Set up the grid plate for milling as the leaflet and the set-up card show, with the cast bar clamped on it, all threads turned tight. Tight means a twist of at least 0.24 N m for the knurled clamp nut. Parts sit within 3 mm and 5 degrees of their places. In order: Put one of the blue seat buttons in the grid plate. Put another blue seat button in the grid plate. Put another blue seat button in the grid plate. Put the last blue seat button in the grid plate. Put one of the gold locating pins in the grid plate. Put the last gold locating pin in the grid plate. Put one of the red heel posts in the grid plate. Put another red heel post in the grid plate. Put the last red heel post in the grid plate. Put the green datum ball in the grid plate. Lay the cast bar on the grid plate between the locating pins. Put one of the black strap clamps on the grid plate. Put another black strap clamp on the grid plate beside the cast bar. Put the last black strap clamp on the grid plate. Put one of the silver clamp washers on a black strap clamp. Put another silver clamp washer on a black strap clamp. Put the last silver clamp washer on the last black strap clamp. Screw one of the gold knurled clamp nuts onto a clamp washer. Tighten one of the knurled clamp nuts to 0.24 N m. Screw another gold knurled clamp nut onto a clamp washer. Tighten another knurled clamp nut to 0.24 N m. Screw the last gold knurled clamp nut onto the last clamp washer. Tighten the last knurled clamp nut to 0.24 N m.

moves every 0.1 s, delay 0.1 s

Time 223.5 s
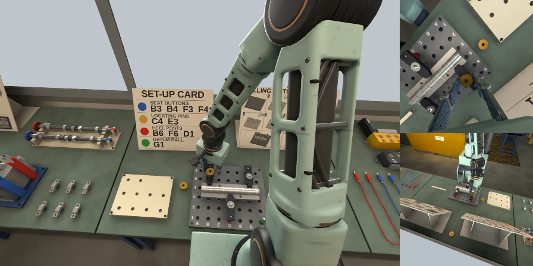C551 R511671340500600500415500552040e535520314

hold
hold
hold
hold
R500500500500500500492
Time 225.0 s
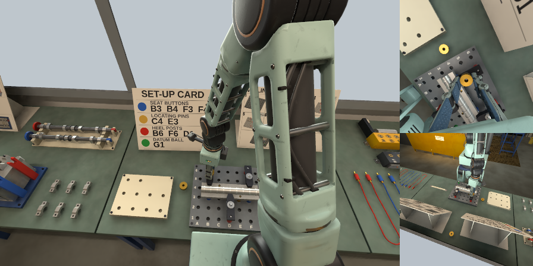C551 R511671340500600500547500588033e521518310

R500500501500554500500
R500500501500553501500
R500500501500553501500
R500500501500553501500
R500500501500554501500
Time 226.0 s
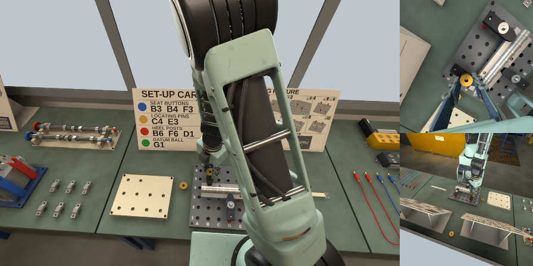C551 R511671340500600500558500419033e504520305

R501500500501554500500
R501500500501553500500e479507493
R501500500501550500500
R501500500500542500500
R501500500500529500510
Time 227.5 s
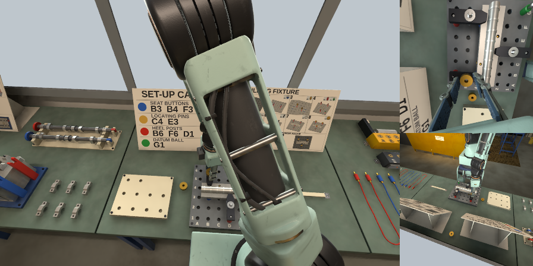C551 R511671340500600500545500411040e502521305

R500500500500446500500
R500500500500445499500
R500500500500446499500
R500500501500446500500
R500500500500447500500
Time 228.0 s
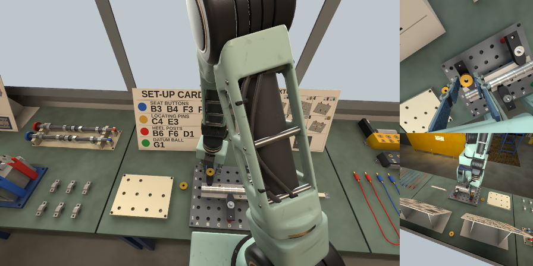C551 R511671340500600500600500492040e512519308

R500500500500447500500e512499503
R500500500500446500500
R500500500500446499500
R500500500500446499500
R499500500500446499500
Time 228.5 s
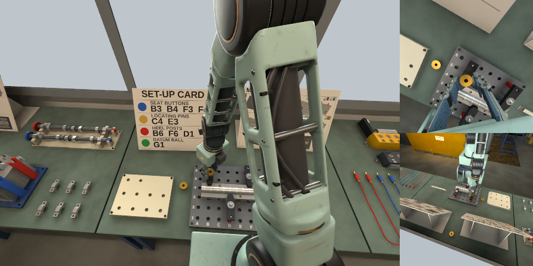C551 R511671340500600500560500580040e519518310

R500500500500446500500
R500500500500446500500
R501500500500447500500
R500500500500446499500
R500500500500446499500
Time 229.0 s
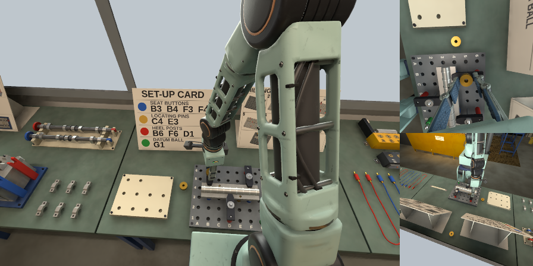C551 R511671340500600500463500593040e528519312

R500500500500451500500
R500500500500459500500
R500500500500471500500
R500500499500487500500
R500500500500497500500
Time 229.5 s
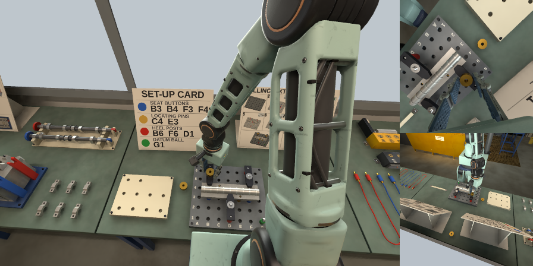C551 R511671340500600500414500552040e534520314

R500500500
hold
R500500500500501500488
hold
hold
hold
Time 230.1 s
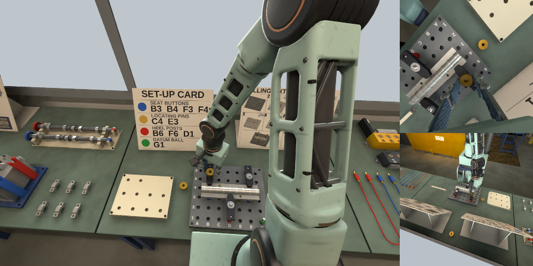C551 R511671340500600500415500552033e534520314

hold
R500500500500500500492
R500500500500508500500
R500500500500522500500
R500500500500536501500
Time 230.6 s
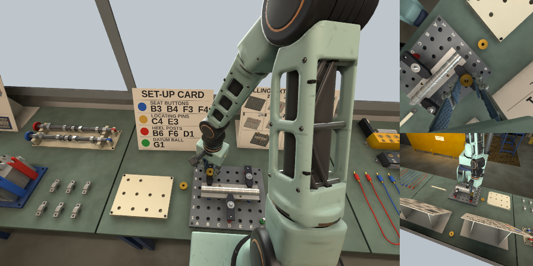C551 R511671340500600500420500560033e532520314

R500500500500547501500
R500500500500552500500
R500500500500553500500
R500500500500554500500
R500500500500553500500
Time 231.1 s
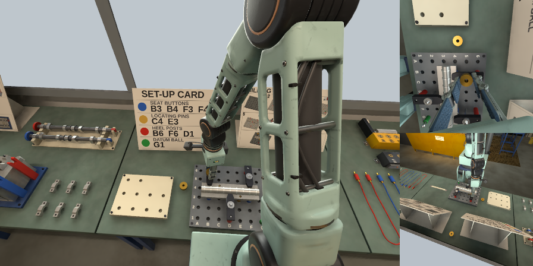C551 R511671340500600500498500600033e525519312

R500500500500553500500
R500500500500555500500
R500500500500555500500e482500495
R500500500500554501500
R500500500500553501500
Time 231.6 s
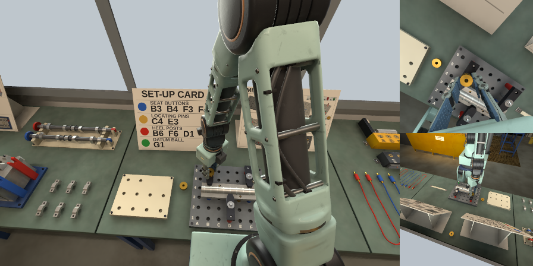C551 R511671340500600500584500554033e516519309

R500500500500553501500
R500500500500554501500
R500500500500553501500
R500500500500554501500
R500500500500554501500e481504494
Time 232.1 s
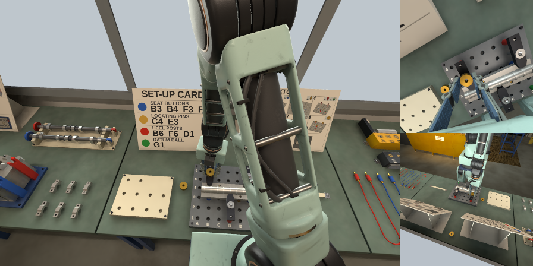C551 R511671340500600500591500457033e508520307

R500500500500554501500
R500500500500554500500
R500500500500553500500
R500500500500554500500
R500500500500549500500
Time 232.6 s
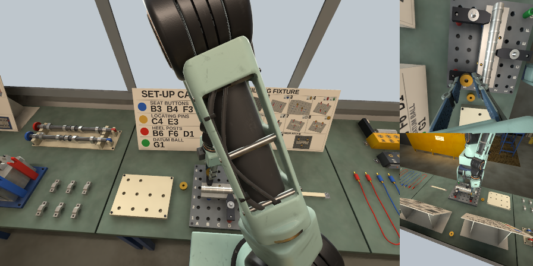C551 R511671340500600500512500401033e497522303

R500500500500543500500
R500500500500529500510
R500500500500513500507
hold
hold
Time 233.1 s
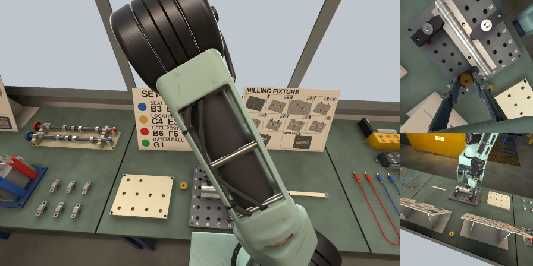C551 R511671340499600500458500409040e493524302

R500500500500492499500
R500500500500478499500
R500500500500464500500
R501500500500453500500
R501500500500447500500
